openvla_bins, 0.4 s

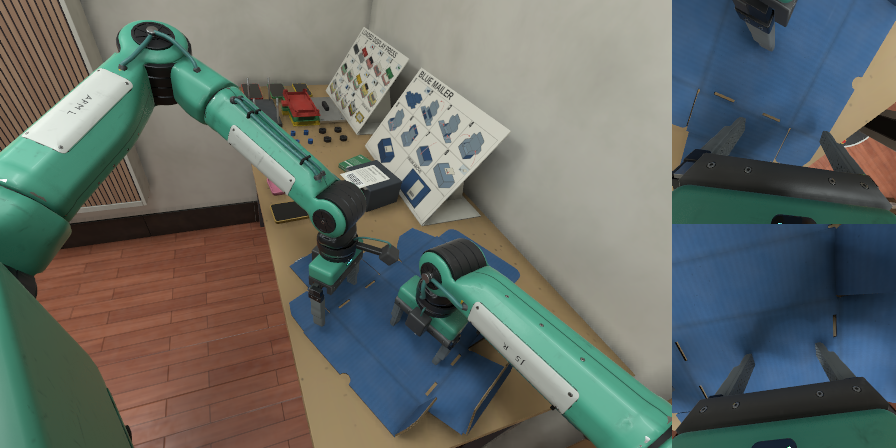R 151 214 611, -8 73 68, 67 54 -50, 90. L 1 143 631, -1 80 60, -53 50 -68, 110. Base. Camera 573, 8 -73 -68

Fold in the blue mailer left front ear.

128 128 128 128 128 128 208 65 135 123 136 79 107 255 128 128 128
